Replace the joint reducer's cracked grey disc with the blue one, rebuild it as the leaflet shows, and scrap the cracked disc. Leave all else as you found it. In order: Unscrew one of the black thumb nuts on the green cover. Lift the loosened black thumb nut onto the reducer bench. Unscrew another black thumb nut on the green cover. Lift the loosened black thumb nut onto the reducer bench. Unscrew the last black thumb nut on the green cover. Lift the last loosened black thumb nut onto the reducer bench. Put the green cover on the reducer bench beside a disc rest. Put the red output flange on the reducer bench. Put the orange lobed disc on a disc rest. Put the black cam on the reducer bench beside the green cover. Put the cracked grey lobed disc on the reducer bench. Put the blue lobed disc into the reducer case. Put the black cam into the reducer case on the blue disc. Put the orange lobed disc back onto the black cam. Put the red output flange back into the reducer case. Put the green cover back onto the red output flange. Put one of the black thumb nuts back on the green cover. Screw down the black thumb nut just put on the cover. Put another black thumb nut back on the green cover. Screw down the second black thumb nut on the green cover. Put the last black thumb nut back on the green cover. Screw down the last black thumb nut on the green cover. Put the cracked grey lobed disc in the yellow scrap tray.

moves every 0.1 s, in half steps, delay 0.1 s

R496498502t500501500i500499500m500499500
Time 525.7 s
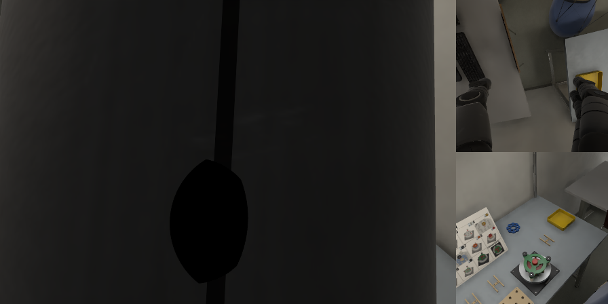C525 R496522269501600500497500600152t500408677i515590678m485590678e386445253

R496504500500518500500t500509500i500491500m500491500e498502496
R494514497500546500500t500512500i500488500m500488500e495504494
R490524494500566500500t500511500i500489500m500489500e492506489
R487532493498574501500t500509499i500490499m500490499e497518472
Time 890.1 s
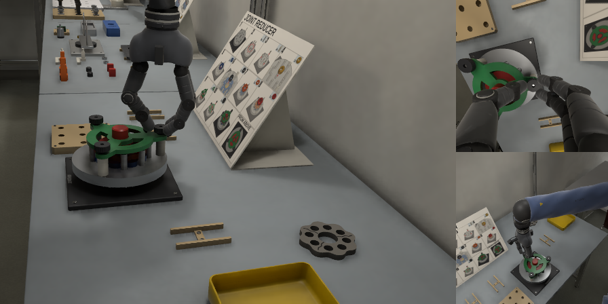C525 R471582462500600500600500503018t500479677i515521678m485519678e414478369

hold
hold
R497496499500462500500t500498500e476466515
R497494499500424500500m500501500
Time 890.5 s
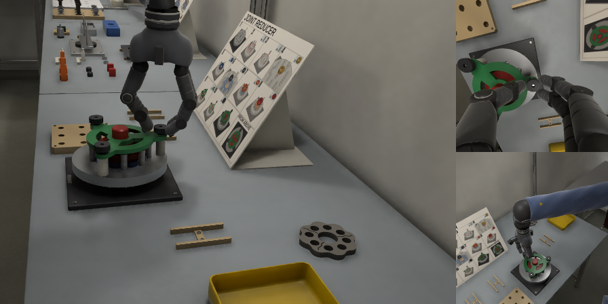C525 R471583462500600500600500508024t500476677i515524678m485522678e412475371

R497492499501410497500
R499498498502408499500t500499500e489486506
R501498497500408500500m500501501
R500496500500412500500e500500500
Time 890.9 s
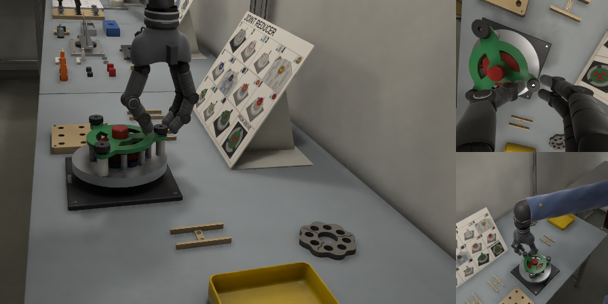C525 R471582461501600501572499569026t500475677i515524678m485523678e408469374

R497496499500414500500
R499496498500412500500
R500496500499410498500
R499496503499408498500
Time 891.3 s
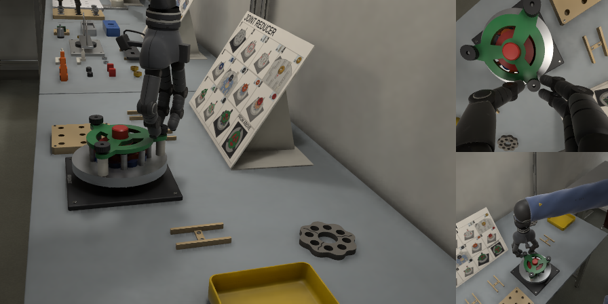C525 R472582461500600500513499599027t500475677i515524678m485524678e406467375

R499496503500406500500
R500498500500406500500
R500498500500408500500
R498496501500408500500
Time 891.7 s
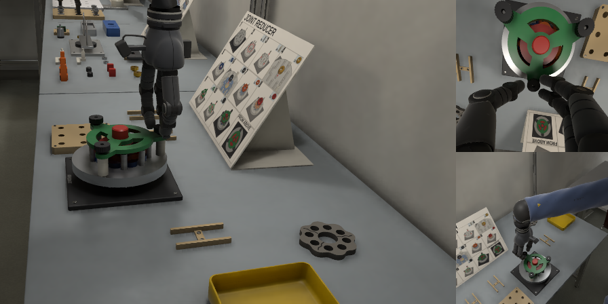C525 R472582461501600500444500583027t500475677i515524678m485524678e404463378

R499496503500404500500
R497496504502404499500
R497498504502402499500
R496498502500402500500
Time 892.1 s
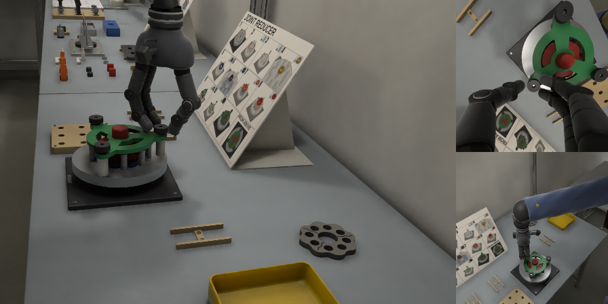C525 R472582462500600501403500525027t500475677i515524678m485524678e401459381

R497496504500402500500
R497496504502402499500
R496496502502404499500
R496496500499404498500
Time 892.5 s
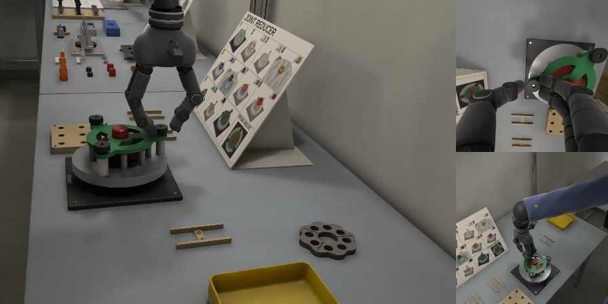C525 R472582463500600501413501452027t500475677i515524678m485524678e398455386

R495498503499404498500
R495498503500404500500e487480523
R496496500500402500500
R496496500502404499500
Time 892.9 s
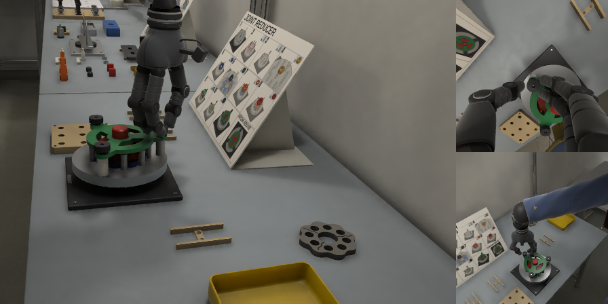C525 R472582463501600500468500405027t500475677i515524678m485524678e394449392

R494496501502406499500
R495498498500408500500e495492512
R496496500500408500500e502498504
R496496500500408500500t500505500i500495500m500494500e504502498
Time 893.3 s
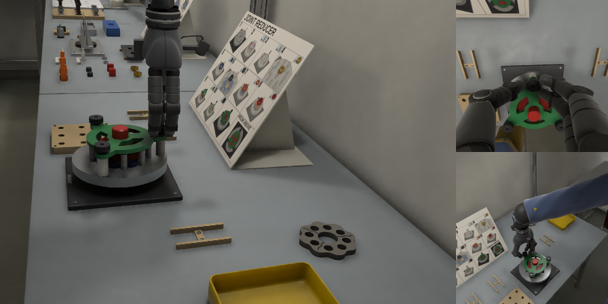C525 R471582463501600500539500408027t500475677i515524678m485524678e392447394

R497496499500406500500e503504496
R497496499500414500500t500505500i500495500m500494500e504506495
R496496500500448500500t500501500i500495500m500494500e510510488
R496498500500488500500i500495500m500499500e518520475
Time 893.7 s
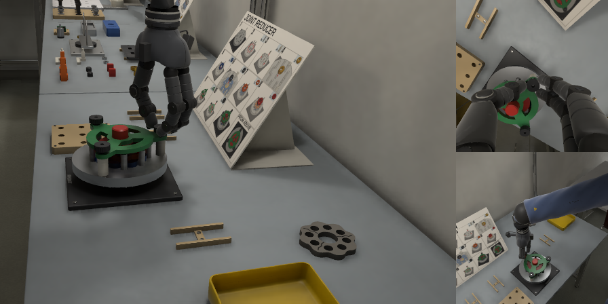C525 R471582463501600500587499450019t500478677i515520678m485519679e392447393

R498498501500530500500t500504499i500497499m500497499e529532465
R499498503500562500500t500507497i500495497m500495497
R499498503500578500500t500511496i500493497m500492497
R499496503500588500500t500511496
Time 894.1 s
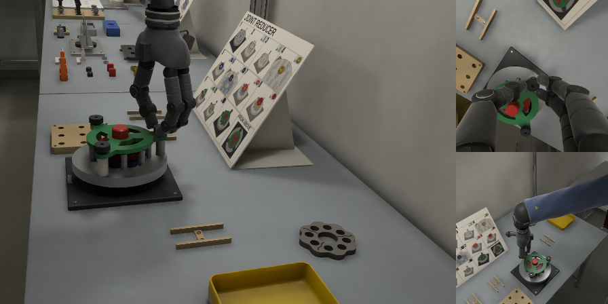C525 R471582463501600501570500428017t500479677i515518678m485517678e396453387

R499496503500594500500
R500496500500598500500
R500496500500598500500m500492497
R500496500498596501500
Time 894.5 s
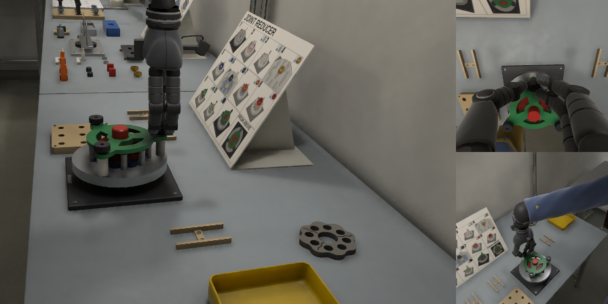C525 R471582463501600501504501400016t500480676i515518678m485517678e400458382

R500496500498596501500
R500496500499598498500
R501496497499598498500
R501496497500598500500
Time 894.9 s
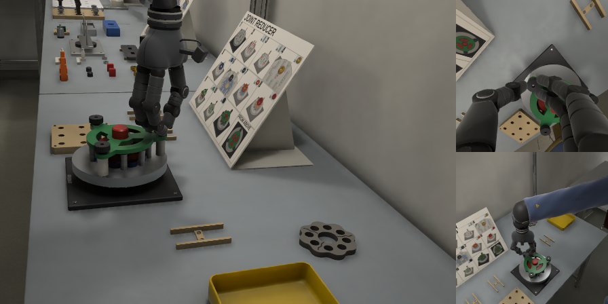C525 R472582463501600501435501424016t500480676i515518678m485517678e404462379

R499496498500596500500
R499496498498598501500
R499496498498596501500
R498496496500592500500
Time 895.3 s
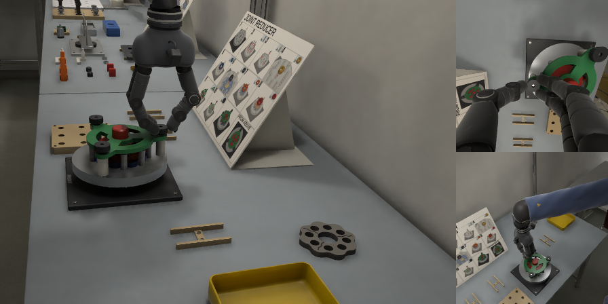C525 R472582462500600501401501488015t500480676i515518678m485518678e407467376

R498496496500592500500
R498496496500594500500
R496496497500592500500e505506497
R496496497498588501500
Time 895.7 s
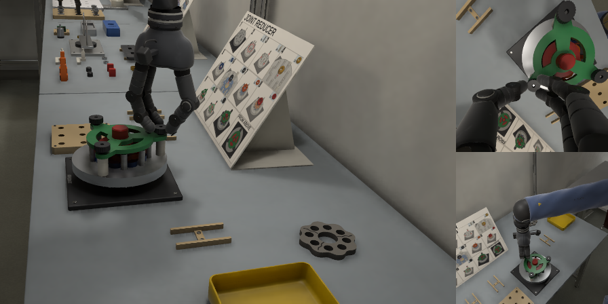C525 R472582462501600501417500556015t500481676i515519678m485518678e408470373

R495494498498586501500
R495496498500590500500
R495496498500592500500
R496496500500594500500
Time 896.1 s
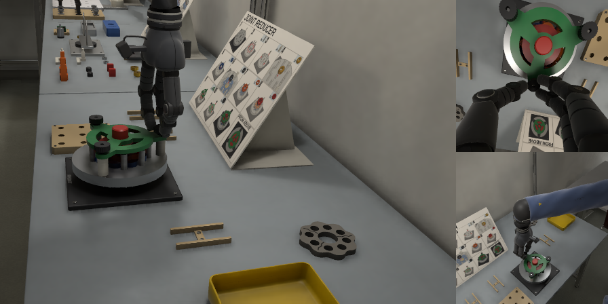C525 R472582461501600501471499596015t500481676i515519678m485518678e410473371

R496496500500592500500
R496494500500594500500
R495496503500594500500t500508497i500492497
R495496503500592500500
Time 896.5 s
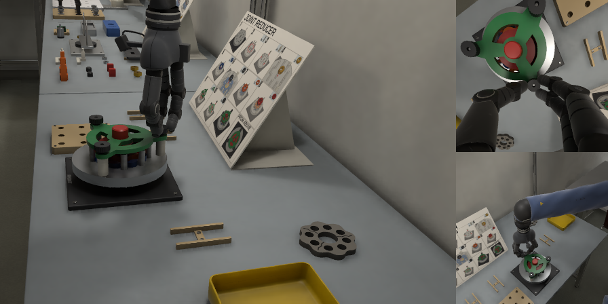C525 R471582461501600501541499591015t500481676i515519678m485518678e412476369

R496496502500594500500
R496496502500594500500
R496494502500592500500
R497494504500592500500
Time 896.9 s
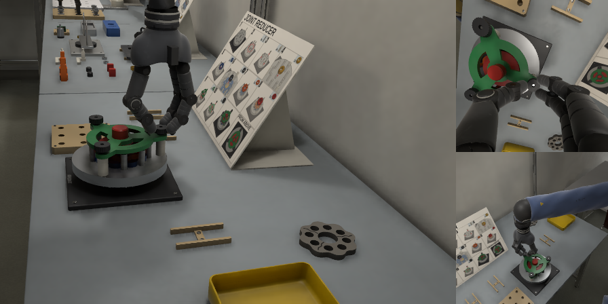C525 R471582462501600501591499542015t500480676i515519678m485517678e414479368

R497496504500568500500t500504499i500497499m500496499
R496496502500528500500t500500499i500501500m500501500e497496504
Rt500499500i500502500m500502500
Rt500498500i500503500m500503500
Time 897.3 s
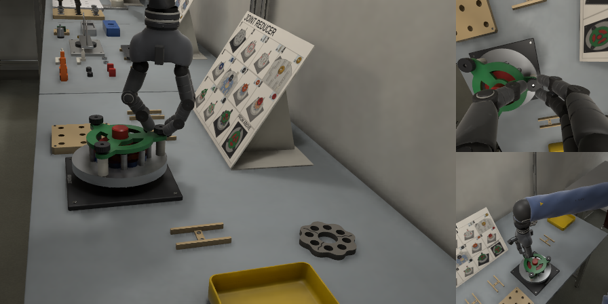C525 R471582462500600500600500504018t500479677i515519678m485518679e414478369

Rt500496500i500504500m500504500
Ri500504500
Rm500504500
Ri500501500
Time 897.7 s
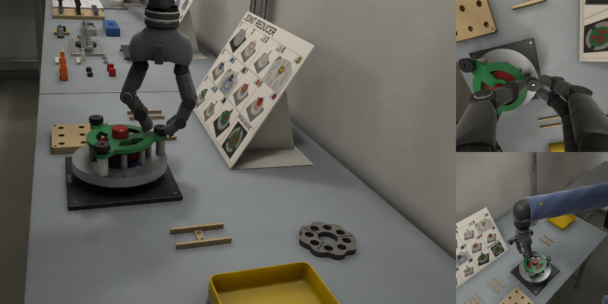C525 R471582462501600501600499504025t500475677i515523678m485522679e414478369

R497496499500476500500e481472512
R499496498500440500500e470454520
R497494499499418498500
R498498496500408500500
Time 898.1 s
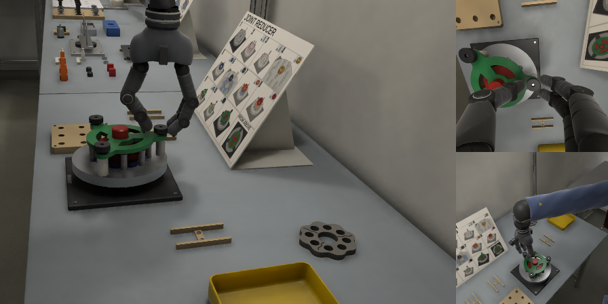C525 R471582462501600500594499533027t500475676i515524678m485524679e409471373

R501498497500408500500
R499498498502410499500
R498496501502414499500e502504495
R499496498500412500500
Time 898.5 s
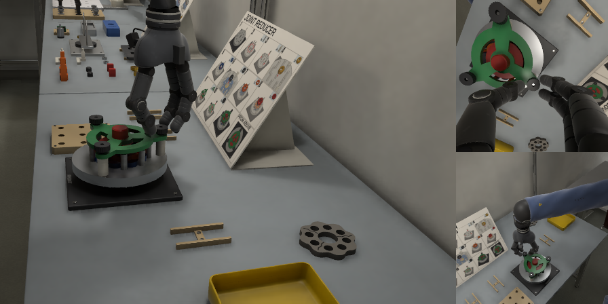C525 R471582461501600501551499586027t500475676i515524678m485524679e408469373

R500498500500410500500
R498496501499408498500
R498494501499408498500
R500496500500408500500
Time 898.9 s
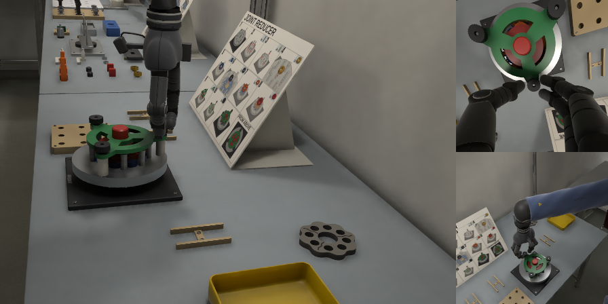C525 R472582461501600500484500599027t500475676i515524678m485524679e406466376

R501498502500408500500
R499498503500408500500
R497496504500406500500
R498496501500404500500
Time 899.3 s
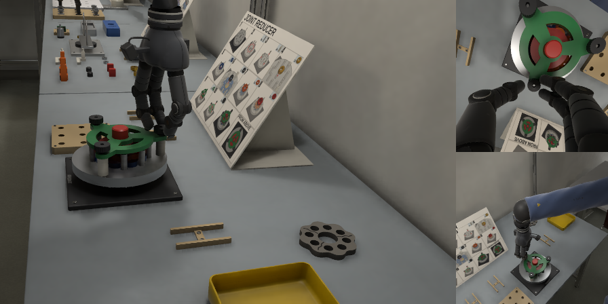C525 R472582462500600500423500564027t500475676i515524678m485524679e403461379

R499496503502404499500
R497498504502404499500
R497498504499404498500
R496496502499404498500
